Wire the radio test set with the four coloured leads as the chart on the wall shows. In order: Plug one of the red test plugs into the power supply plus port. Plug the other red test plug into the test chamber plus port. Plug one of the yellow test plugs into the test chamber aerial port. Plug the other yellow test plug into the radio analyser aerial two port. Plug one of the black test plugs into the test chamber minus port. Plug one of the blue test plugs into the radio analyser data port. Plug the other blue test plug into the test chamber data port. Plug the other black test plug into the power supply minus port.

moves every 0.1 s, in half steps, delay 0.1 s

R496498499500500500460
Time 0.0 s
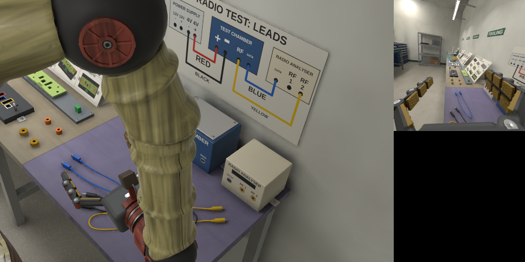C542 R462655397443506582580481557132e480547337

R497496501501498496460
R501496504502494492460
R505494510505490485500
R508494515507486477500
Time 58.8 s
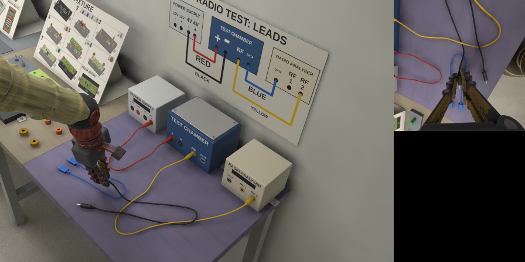C542 R456717440510597522456524413010e413584351

R524482516521534500500
R526484517521534500500
R526484517520532502500
R524486516518532504500
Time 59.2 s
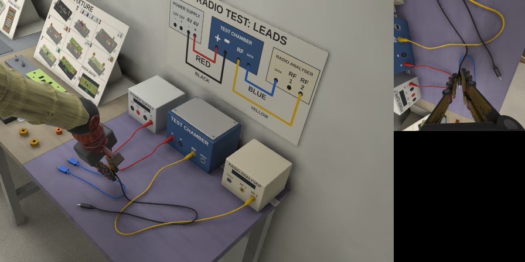C542 R460715444516593532439535429010e412584349

R522486516517532505500
R522488516517532507500
R524488516517532507500
R526488517514534509500
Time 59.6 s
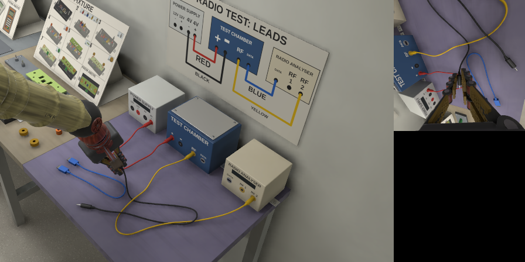C542 R465713448521590539423539449010e413584349

R526490519513534511500
R527490519513534512500
R526494517510534514500
R526494517510534514500
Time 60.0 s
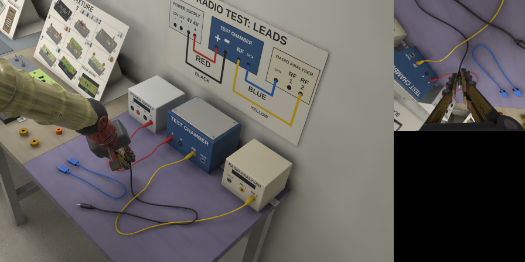C542 R471712452524588542411537473010e415585352

R524496516508532515500
R524496516505532516500
R524498516503532516500
R524498516501532517500
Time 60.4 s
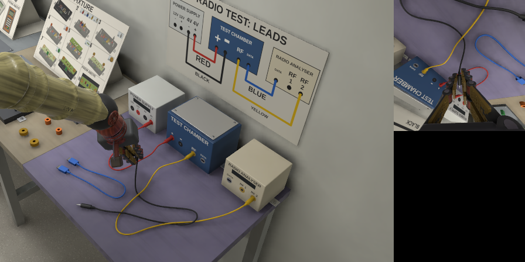C542 R476711456524588540404527497010e418586356

R522500516501532517500
R522500516498534518500
R523502514496534518500
R524502516494532519500
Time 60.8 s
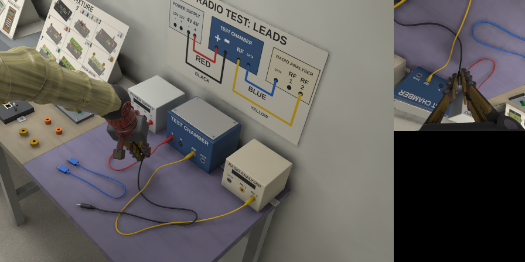C542 R481712460521591535403515521010e422588362

R522504516492532518500
R521504513490530518500
R519502512488530517500
R519502512488530517500
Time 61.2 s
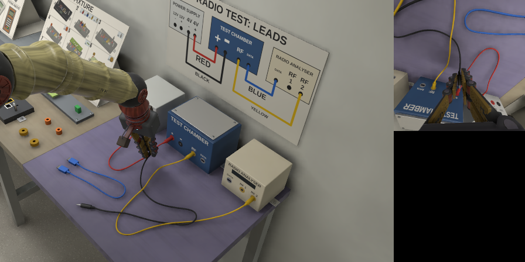C542 R486713463516596524409504542010e427592370

R519504512486530517500
R518506510484528516500
R517506512482526515500
R519508512482524515500
